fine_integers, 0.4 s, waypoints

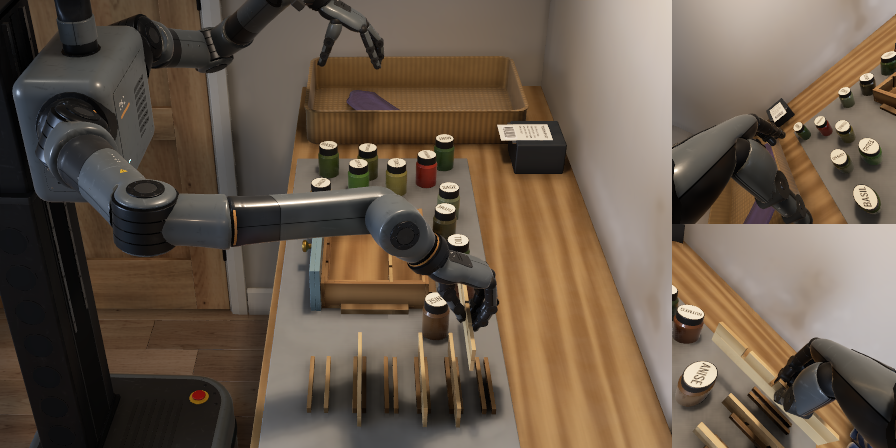R 728 -388 135, 8 0 -100, 98 20 8, 0, tips 17 39 122, 24 56 125, 6 54 124, -13 51 121. L 517 315 256, 0 0 -100, -100 0 0, 96, tips 17 13 122, 29 -106 123, 6 -107 125, -18 -107 121. Camera 599 -1515 1034, -5 84 -55, 100 5 -2
72814,-38758,13511,19501,23875,776,0,1682,3898,12242,2431,5620,12484,560,5374,12361,-1288,5061,12116,51736,31533,25597,22209,-22207,-2,9600,1685,1264,12196,2906,-10599,12348,560,-10691,12459,-1799,-10702,12099

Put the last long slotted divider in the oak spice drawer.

64778,-26224,13517,19997,24576,-338,0,2201,7339,10307,2230,3311,11372,560,4420,11877,-1194,4432,11830,51768,31510,25581,22217,-22205,1,9600,1684,1264,12196,2906,-10599,12349,560,-10691,12459,-1799,-10702,12099
